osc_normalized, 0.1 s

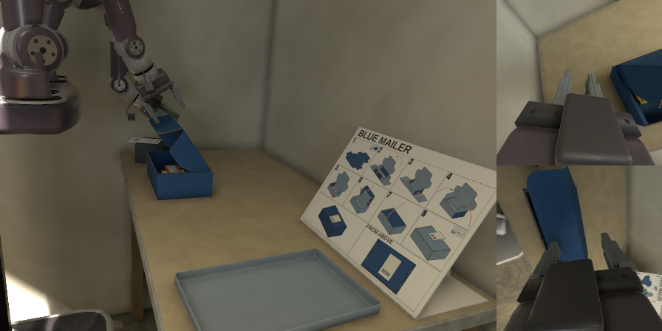R 396 -4 1045, 52 25 -81, 85 -4 53, 80. L 467 238 975, 84 -14 -53, -38 -85 -37, 30. Base. Camera 168 -1147 1235, 39 87 -29, 92 -38 8

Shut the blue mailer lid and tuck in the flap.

[0.015, 0.004, -0.056, 0.000, 0.000, 0.000, -0.71, -0.001, 0.005, 0.001, 0.000, 0.001, -0.004, 0.37, 0.000, 0.000, 0.000]
